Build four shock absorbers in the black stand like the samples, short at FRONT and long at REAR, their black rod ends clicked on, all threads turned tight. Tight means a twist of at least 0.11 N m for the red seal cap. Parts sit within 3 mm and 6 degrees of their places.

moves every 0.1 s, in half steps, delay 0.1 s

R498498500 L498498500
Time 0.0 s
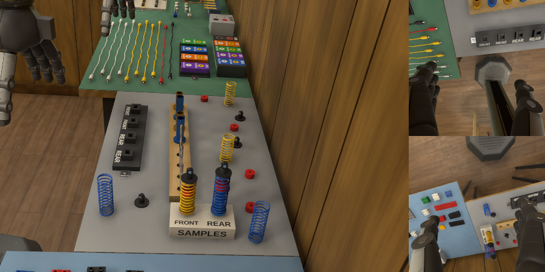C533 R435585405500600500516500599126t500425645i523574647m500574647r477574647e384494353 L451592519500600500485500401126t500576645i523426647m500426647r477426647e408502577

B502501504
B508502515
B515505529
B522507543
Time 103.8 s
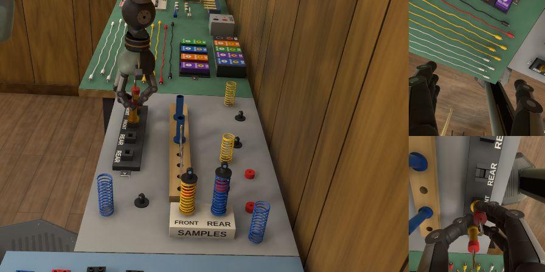C533 R467635491496600500400496496018t500487643i523507644m500522648r477508644e490527429 L446592588500600500537500407126t500576645i523426647m500426647r477426647e380502617

R498500496498614500500
R498500496498616500500e503516486
R496500496500614500500
R494500498500616500500t500510497m500480493r500499500e502512492
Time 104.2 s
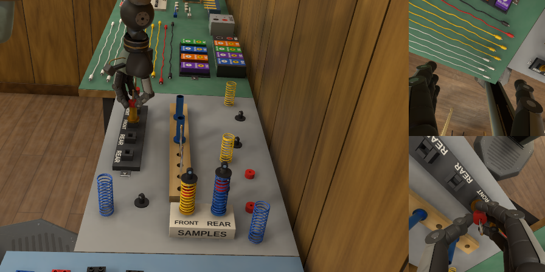C533 R467635490497600503432496573018t500486643i523507644m500522648r477508644e490531426 L446592588500600500537500407126t500576645i523426647m500426647r477426647e380502617

R496498498500614500500
R496498498498614500500
R496500498498616500500e504510504
R496502500500612500500t500510496m500483494
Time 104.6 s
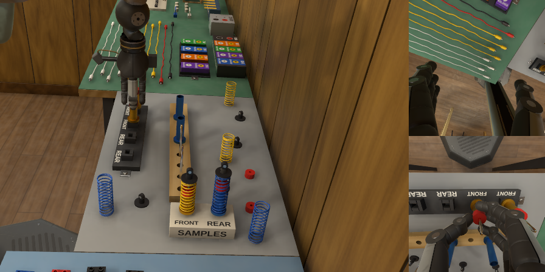C533 R466635490500600504510496599018t500486644i523507644m500521648r477508644e491533426 L446592588500600500537500407126t500576645i523426647m500426647r477426647e380502617

R498500500500594500500t500508497i500501500m500485495r500501500
R498500500500570500500t500507498i500501501r500501501e500504510
R498500500500540500500t500506498i500502501r500502501
Rm500483495
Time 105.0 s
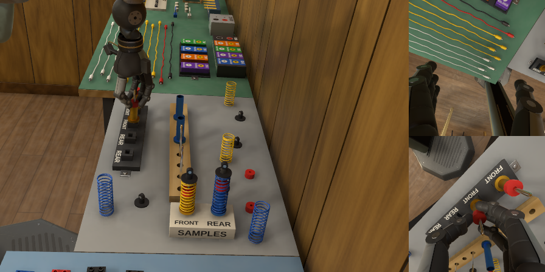C533 R466635490503600503566496575018t500485644i523507644m500521648r477508644e491534427 L446592588500600500537500407126t500576645i523426647m500426647r477426647e380502617

Rt500506498m500486495
Rt500505499m500487496r500502501
Rt500504499i500501500m500491497r500501500
R498502498t500502499m500497499
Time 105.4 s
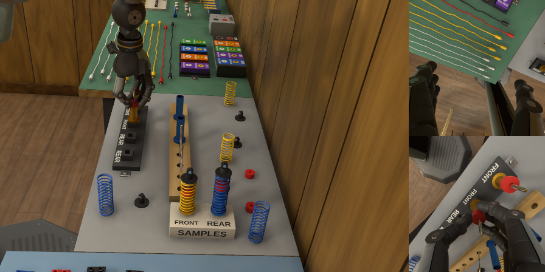C533 R466635490503600503568496573019t500484645i523508645m500520647r477510645e491534427 L446592588500600500537500407126t500576645i523426647m500426647r477426647e380502617

Rt500500499m500501500r500499500
Rr500500499
R500500498t500499500i500501500m500501500r500501500
R500498498500494500500t500499500i500502500r500502500
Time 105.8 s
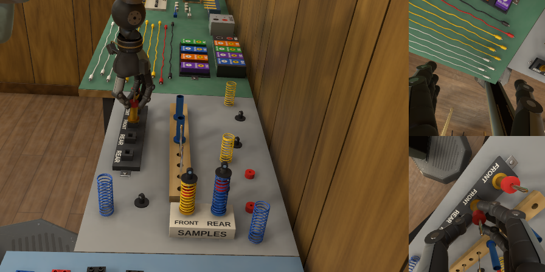C533 R466635490503600503568496573021t500483644i523509645m500522648r477509644e491534427 L446592588500600500537500407126t500576645i523426647m500426647r477426647e380502617

R498498498500482500500t500497500i500503500m500503500r500504501
R500498498502448500500t500492500i500510501m500506499r500509501
R500498496502412500500t500492500i500512501r500511501
R502498496500396500500i500511501m500502499r500510501e498488496
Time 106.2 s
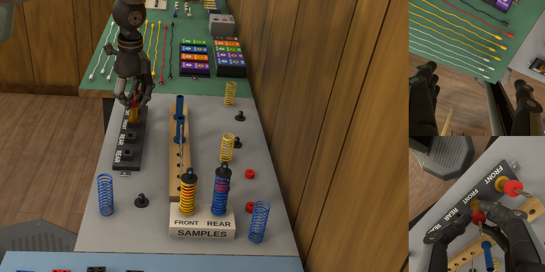C533 R466635490502600504545496589029t500479645i523515645m500526647r477515645e491534426 L446592588500600500537500407126t500576645i523426647m500426647r477426647e380502617

R502500498500396500500i500507501m500499500
R502498500502396500500m500497500
R500498498502396500500m500497500r500502501e498488498
R500498498502392498500
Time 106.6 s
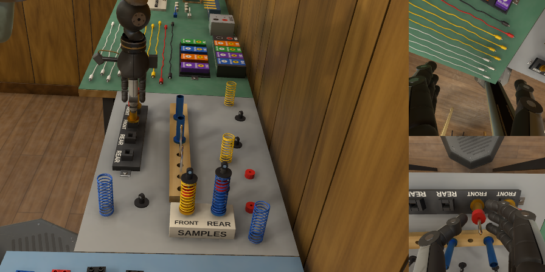C533 R467635490498600504478496598034t500475645i523523646m500526647r477523646e490532425 L446592588500600500537500407126t500576645i523426647m500426647r477426647e380502617

R500500498500394498500
R500498500500394500500e499486514
R500498502500394500500
R498498502502394500500
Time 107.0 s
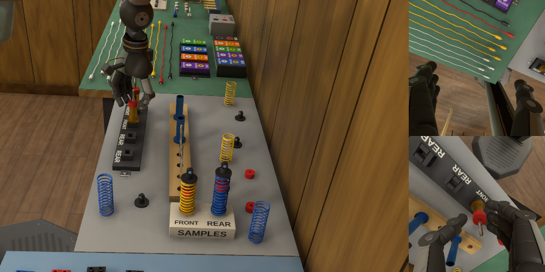C533 R467635490496600501410496544032t500474645i523524646m500525647r477524647e490528428 L446592588500600500537500407126t500576645i523426647m500426647r477426647e380502617

R498498500502394500500e497482520
R498500500502394500500
R498500500500398500500
R498498500500414498500
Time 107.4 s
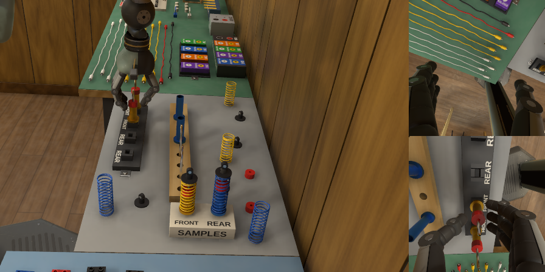C533 R467635491496600499406495467032t500474645i523524646m500525647r477524647e489525432 L446592588500600500537500407126t500576645i523426647m500426647r477426647e380502617

R498498500502436498500e497486514
R498500498502464500500
hold
R498498498
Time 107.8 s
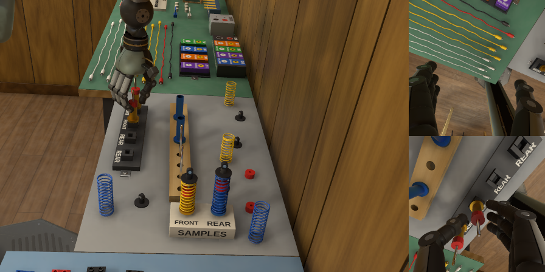C533 R467635491497600497425496434032t500474645i523524646m500524647r477524647e489523434 L446592588500600500537500407126t500576645i523426647m500426647r477426647e380502617

hold
R498498498500500500500t500501500i500499500m500498500r500498500
R496498498500498500500t500505500i500495500m500494500r500495500
R494498498500496500500t500508500i500492500r500495500
R496500498500496500500t500504500i500496500m500495500r500495500
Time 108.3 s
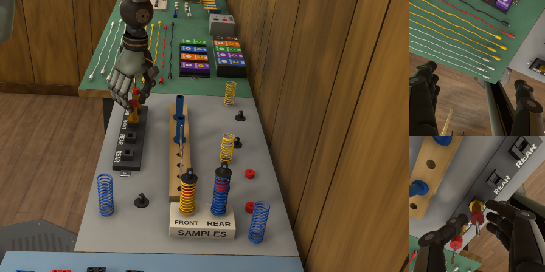C533 R466635491497600497426496432027t500476645i523521646m500522647r477521647e489523434 L446592588500600500537500407126t500576645i523426647m500426647r477426647e380502617

Rt500504500i500496500m500495500r500495500
Rt500499500i500496500m500498500r500495500
Rt500505498i500498499m500497499r500498499
R498500500t500512496i500496499m500494498r500496498
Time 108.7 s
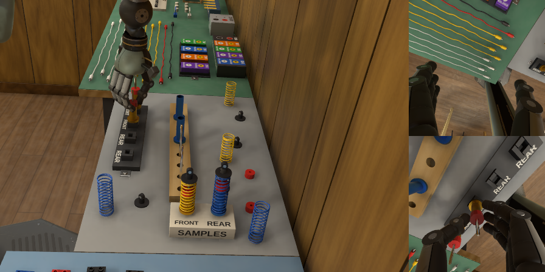C533 R466635491497600497427496431022t500479645i523516646m500518647r477516647e489523435 L446592588500600500537500407126t500576645i523426647m500426647r477426647e380502617

R500500500t500517493i500494497m500491496r500494497
Rt500515494
R500498500500508500500t500513495i500495498m500487495r500495498
R500498498500550500500t500510497m500484495r500498500
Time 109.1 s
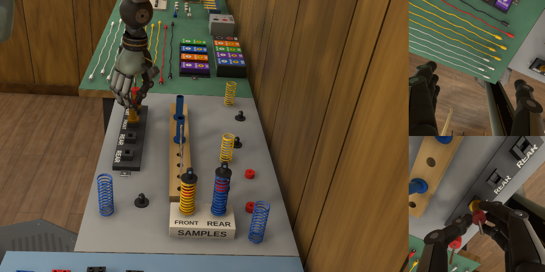C533 R466635491497600497427496431018t500486643i523511644m500521647r477511644e489523435 L446592588500600500537500407126t500576645i523426647m500426647r477426647e380502617

R500498496500592500500i500498500m500483495
R500500494500614500500r500499500e503518478
R500500494498618500500t500510496m500482495
R498500496498618500500
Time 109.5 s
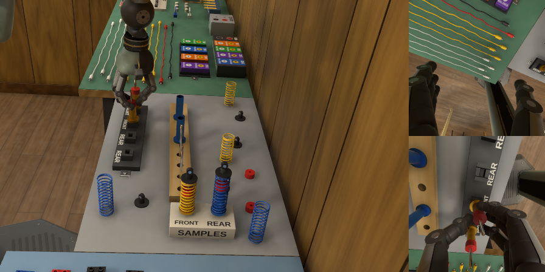C533 R467635491496600500400496493018t500486643i523508643m500522647r477509644e490527430 L446592588500600500537500407126t500576645i523426647m500426647r477426647e380502617

R496500496500618500500e501518484
R496498496500618500500
R496498496500620500500
R496500496498618500500t500511496i500499500m500482494r500499500e502516496
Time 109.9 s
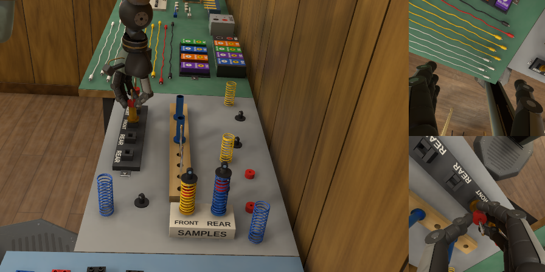C533 R466635491497600503424496564018t500486643i523508643m500521648r477509644e490530427 L446592588500600500537500407126t500576645i523426647m500426647r477426647e380502617

R496500498498618500500
R496500498500618500500e502512500
R496500498500614500500
R496500498500596500500
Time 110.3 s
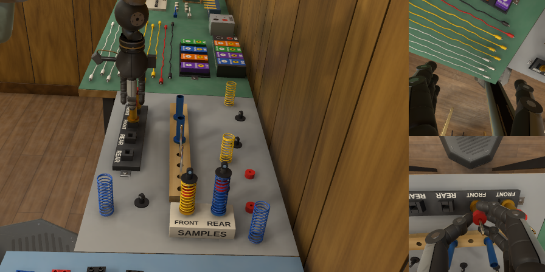C533 R466635490501600504512496599018t500486644i523507643m500521648r477508644e491533426 L446592588500600500537500407126t500576645i523426647m500426647r477426647e380502617

R496500500500572500500
R498498500500540500500
Re500494502
R498500498
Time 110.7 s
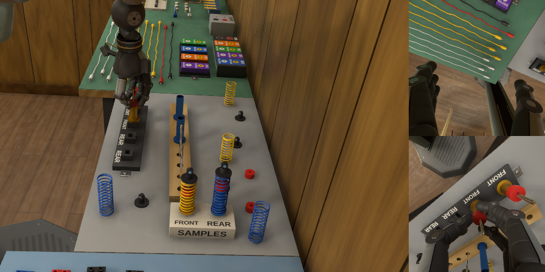C533 R466635491502600504553496585018t500486644i523507643m500521648r477508644e491535427 L446592588500600500537500407126t500576645i523426647m500426647r477426647e380502617

hold
hold
Rt500510496
Rt500505498m500490497
Rt500501500m500499500
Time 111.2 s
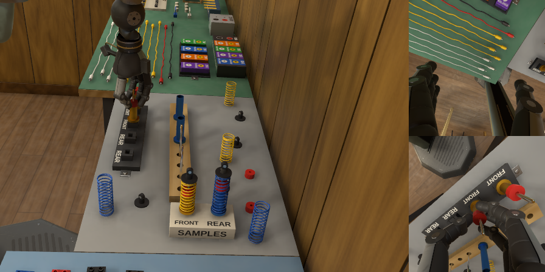C533 R465635491502600504553495585020t500485644i523507643m500522648r477508644e491534427 L446592588500600500537500407126t500576645i523426647m500426647r477426647e380502617

Rt500499500i500501500m500501500r500501500
hold
Rt500499500i500502500m500501500r500502500
Rt500499500i500502500r500502500
Rt500495500i500506501m500504500r500506501
Rt500489500i500513502m500506499r500513502
R498490498t500487500i500517502m500508498r500516502
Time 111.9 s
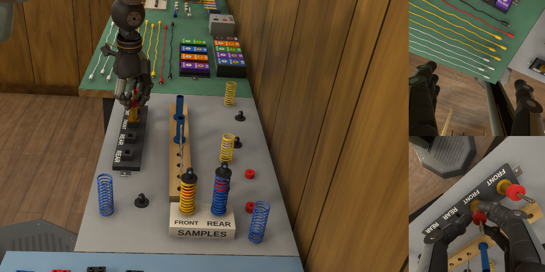C533 R465635491502600504553496585028t500480644i523513644m500526648r477514644e491534427 L446592588500600500537500407126t500576645i523426647m500426647r477426647e380502617

R500476498t500487501i500517502m500508499r500516502
R500460498m500504499r500511501
R498448498m500501500r500507501
R498446498m500498500
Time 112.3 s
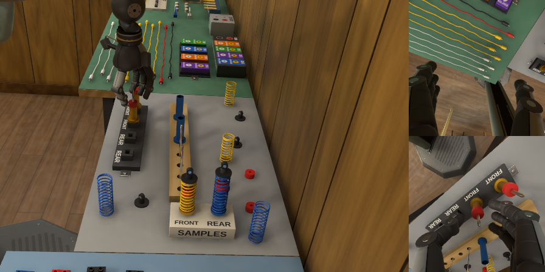C533 R465627491502600504553495585046t500469645i523529646m500533646r477529646e490529425 L446592588500600500537500407126t500576645i523426647m500426647r477426647e380502617

R500454498e490460494
R500470498i500501500m500499500e490464498
R498486498
hold
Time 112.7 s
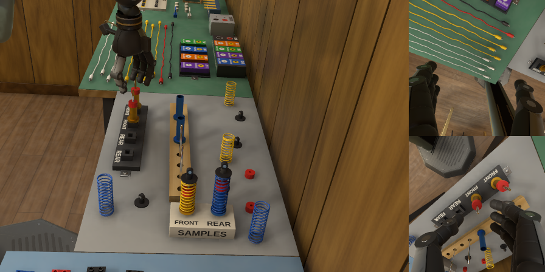C533 R465621490503600504553495585046t500468645i523530646m500531647r477530647e488522424 L446592588500600500537500407126t500576645i523426647m500426647r477426647e380502617

hold
Ri500501500r500501500
Rt500493502i500511502m500506502r500510502
Rt500479504i500530503m500520504r500530502
Rt500465502i500558491m500534502r500550496
Rt500466499i500556485m500536498r500559483
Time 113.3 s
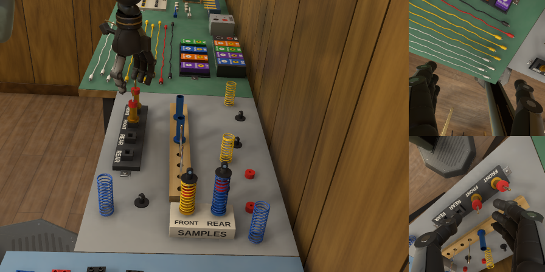C533 R465621490502600504553495585067t500458648i523549650m500543650r477548650e488522424 L446592588500600500537500407126t500576645i523426647m500426647r477426647e380502617

Rt500473496i500542481m500525496r500544481
Rt500484496i500519488r500523486
Ri500510492r500509493
Rr500504496
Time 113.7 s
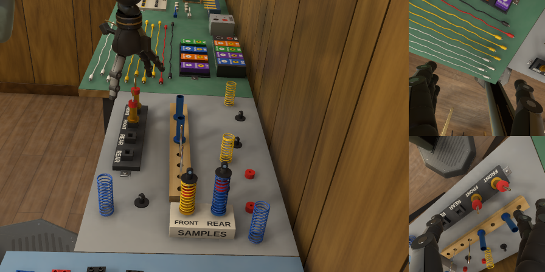C533 R465621490502600504553496585126t500428646i523598632m500573647r477599632e488523424 L446592588500600500537500407126t500576645i523426647m500426647r477426647e380502617

R498496498500498500500t500500499m500499500
R500488500500486500500t500504500m500495500
R500478500500472500500t500508500m500492500
R498472502500462500500t500510500m500490500
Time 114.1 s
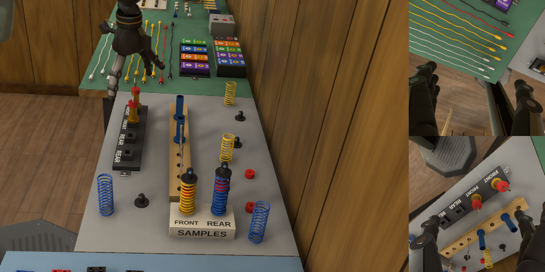C533 R466619491502600504547496588124t500428645i523602629m500570647r477599633e488521424 L446592588500600500537500407126t500576645i523426647m500426647r477426647e380502617

R498470504500454500500t500510499m500490499
R500474508500448500500t500508499m500489499
R499478514500444500500t500507500m500489500e495480512
R499486520498440500500t500506500m500489500e497482522
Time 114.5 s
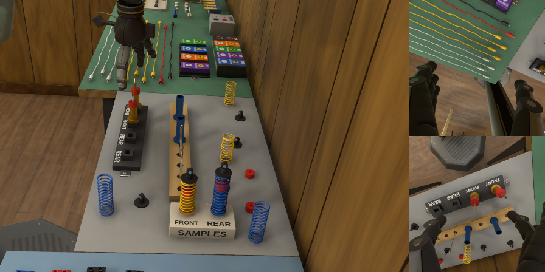C533 R466613492500600504513496599100t500439645i523602629m500557646r477598633e486517424 L446592588500600500537500407126t500576645i523426647m500426647r477426647e380502617

R499494524500438500500t500506500m500489500e499492526
R499504524500434500500t500507500m500489500e501498530
R499510524500430500500t500508499m500488500e502498534
R497514522500430500500t500509499m500488500
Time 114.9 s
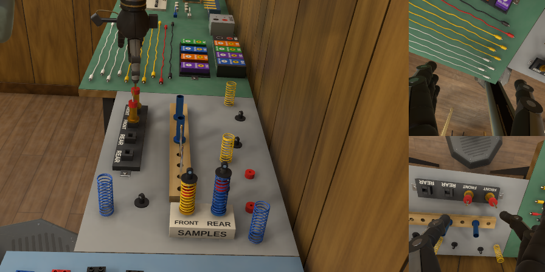C533 R466613498498600503465497594081t500446645i523602629m500544646r477598633e486515431 L446592588500600500537500407126t500576645i523426647m500426647r477426647e380502617

R497516520502430498500t500509500m500488500
R499518518502430498500t500509500m500488500
R499520516500430500500t500509500m500494500
R499520516500432500500t500509500m500495500e499502532
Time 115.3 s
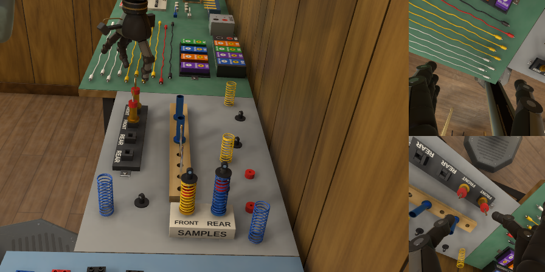C533 R466617503498600502423497563058t500455645i523602629m500530647r477598633e487517437 L446592588500600500537500407126t500576645i523426647m500426647r477426647e380502617

R499522516500434500500t500510500m500496500e499500530
R499522514502438498500t500511500e499502526
R499522512502442498500t500512500
R499522512502444500500t500502500i500500501m500495499
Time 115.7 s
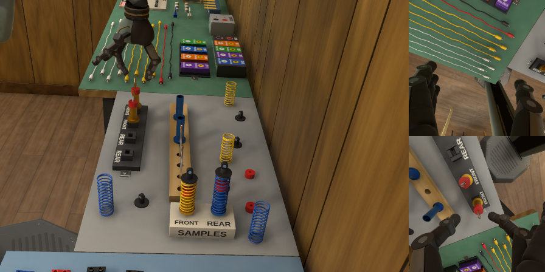C533 R466621506497600500403497526045t500464645i523602629m500526647r477598633e487517442 L446592588500600500537500407126t500576645i523426647m500426647r477426647e380502617

R498524510500450500500t500507498i500496503m500487496r500502498
R498524508500458500500t500502500i500500501m500501500r500504496
R498526504502464500500m500500501
R498526500502478498500t500502501i500503497m500507502r500504497
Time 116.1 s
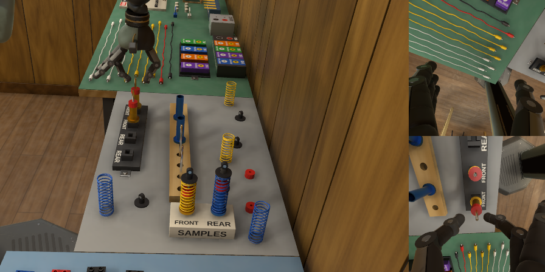C533 R466627509497600499401497488030t500471644i523599633m500518645r477597634e487519447 L446592588500600500537500407126t500576645i523426647m500426647r477426647e380502617

R498526498i500504497
R498524498500500500500r500504496
R498520498t500501500r500503497
R498512498
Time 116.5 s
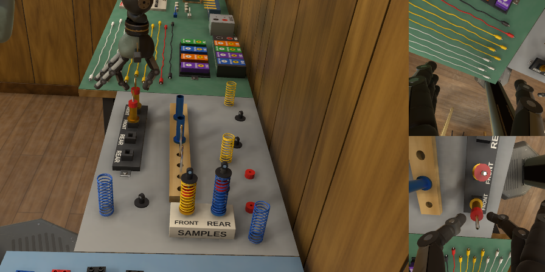C533 R466633509498600499402498478035t500472645i523602630m500525646r477600631e488523450 L446592588500600500537500407126t500576645i523426647m500426647r477426647e380502617

Re500500502
hold
hold
R500496496t500502500m500499500
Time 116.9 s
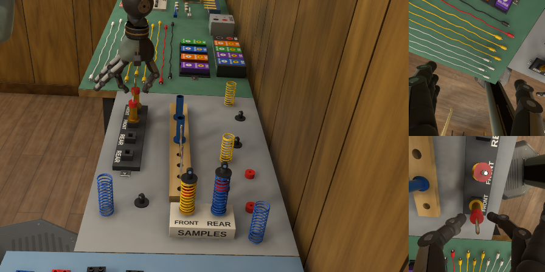C533 R466634509498600499402498478035t500473645i523603629m500525646r477602629e488523450 L446592588500600500537500407126t500576645i523426647m500426647r477426647e380502617

Rt500506500m500495500
Rt500509500m500492500
Rt500505500m500496500
Rt500509497i500497502m500487496r500498502
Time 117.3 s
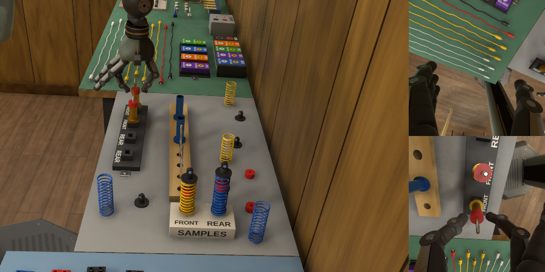C533 R466634509498600499402498478024t500478645i523603629m500520647r477602629e488523450 L446592588500600500537500407126t500576645i523426647m500426647r477426647e380502617

Rt500502500i500499500m500499500r500501500
Rt500504499m500496499
Rt500516494i500498502m500479491r500497502
Rt500527487m500462478r500495505
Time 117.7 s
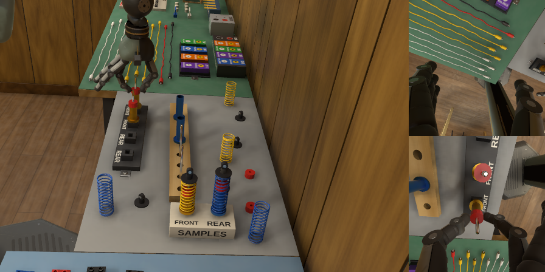C533 R466634509498600499402498478020t500480645i523601630m500518646r477603629e488523450 L446592588500600500537500407126t500576645i523426647m500426647r477426647e380502617

Rt500531483i500495504m500457471r500493506
Ri500494505r500494505
R498500498500504500500i500494505m500457471r500494505
R498498498500528500500i500493505r500495504
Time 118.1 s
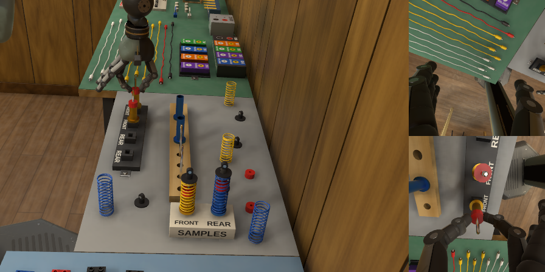C533 R466634509498600499402498478015t500483644i523597633m500516645r477595636e488523450 L446592588500600500537500407126t500576645i523426647m500426647r477426647e380502617

R498498496500552500500i500493504
R498498496500552500500i500493504r500498501
R498500496500540500500i500493504r500499501e502504496
R498500498500522500500
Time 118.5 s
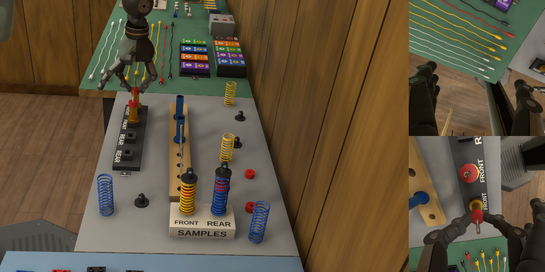C533 R466634509498600500401498511015t500483644i523588639m500516645r477589640e488525448 L446592588500600500537500407126t500576645i523426647m500426647r477426647e380502617

R498498498i500494503r500497502
Ri500494503r500498501
hold
Rt500522489m500465480
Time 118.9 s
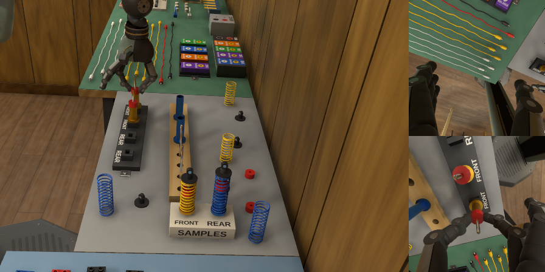C533 R466634509498600500402498517015t500483644i523582642m500516645r477587641e488525448 L446592588500600500537500407126t500576645i523426647m500426647r477426647e380502617

R500500498t500508497i500501500m500487495
Rt500499500i500503499m500500501r500501500
Rm500501500
R498498498t500499500
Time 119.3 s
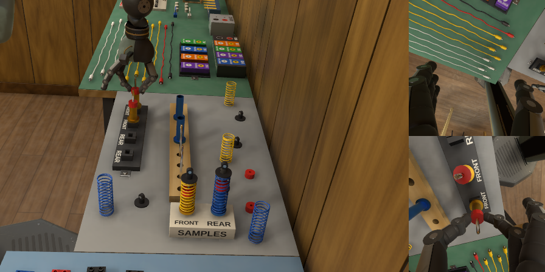C533 R466634509498600500401498517019t500481644i523583643m500518646r477588640e488525448 L446592588500600500537500407126t500576645i523426647m500426647r477426647e380502617

Rm500500499
Rt500498500m500502500
R498498496500502500500t500494500i500506496m500505500r500505497
R498498496500506500500t500492500i500513492m500506500r500509493
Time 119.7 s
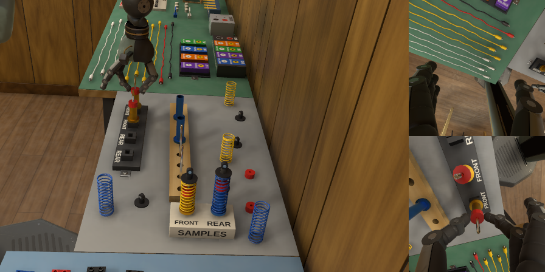C533 R466634509498600500402498517024t500479644i523584642m500521646r477589640e488525449 L446592588500600500537500407126t500576645i523426647m500426647r477426647e380502617

R500500498500512500500t500494500i500515490m500504500r500509493
R500500498500516500500t500497501i500513491
Ri500508494r500506495
R498498498502504500500i500505496
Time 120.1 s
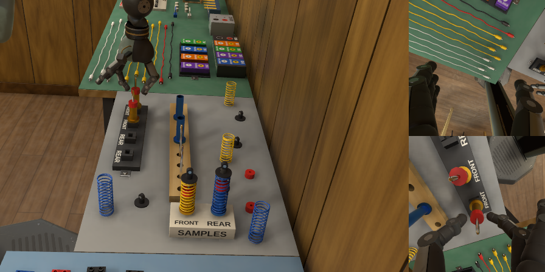C533 R466634509497600500403498526033t500474644i523599632m500524646r477594636e489526448 L446592588500600500537500407126t500576645i523426647m500426647r477426647e380502617

hold
hold
R498498498t500502500m500499501r500508493
R498496500t500505500m500496501
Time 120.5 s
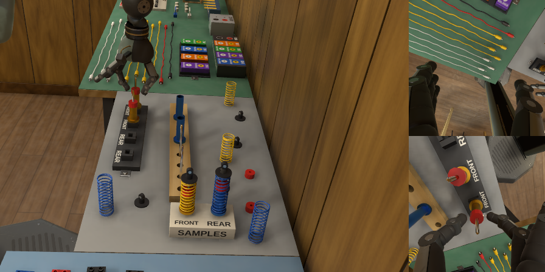C533 R465634509497600501404497527033t500474645i523602629m500524646r477595636e489526448 L446592588500600500537500407126t500576645i523426647m500426647r477426647e380502617

R498498500t500509500m500492500r500508493
Rt500505500m500494500
Rt500505500m500494500
Rt500501500m500498500
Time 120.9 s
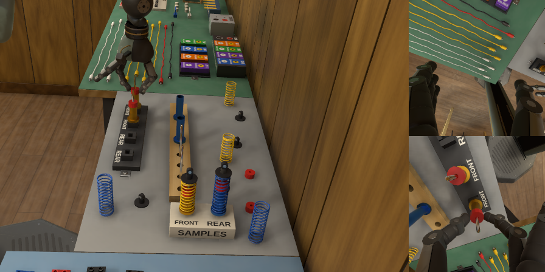C533 R465634509497600501404497527021t500480645i523602629m500518647r477599632e489526448 L446592588500600500537500407126t500576645i523426647m500426647r477426647e380502617

Rt500513495i500498501m500481492r500502498
Rt500524488i500496504m500465480r500499501
Rt500532482i500493506m500456470r500496504
Ri500493505m500458471r500494505
Ri500493505m500457471r500494505
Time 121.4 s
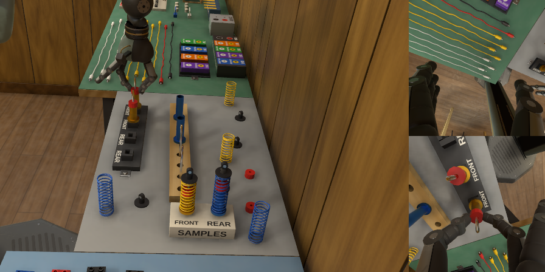C533 R465634509497600501404497527015t500482644i523598633m500516646r477597634e489526448 L446592588500600500537500407126t500576645i523426647m500426647r477426647e380502617

R498500498500504500500t500530484i500494504r500494504
R498500498500518500500i500493504
R500498496500530500500i500493504
R500498496500524500500i500493504
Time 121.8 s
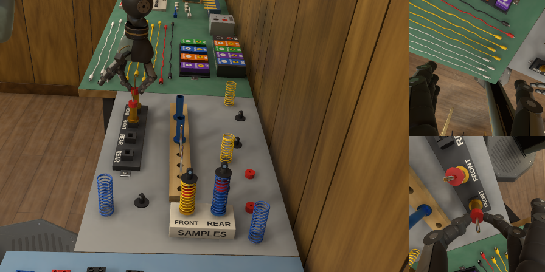C533 R465634509498600501405497532015t500483644i523590639m500516646r477588641e489527448 L446592588500600500537500407126t500576645i523426647m500426647r477426647e380502617

Ri500493504r500503498
hold
hold
R498500498500534500500
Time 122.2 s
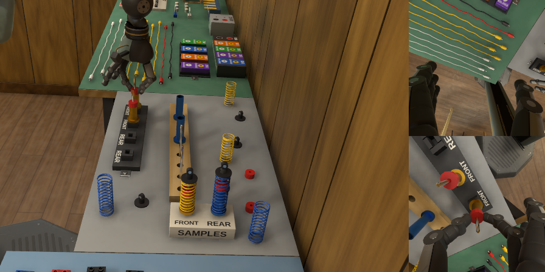C533 R466634509498600501409497542015t500483644i523582643m500516646r477585643e489527447 L446592588500600500537500407126t500576645i523426647m500426647r477426647e380502617

R498498498500568500500
R498498496498582500500e504512496
R498500496498584500500
R496498498500582500500
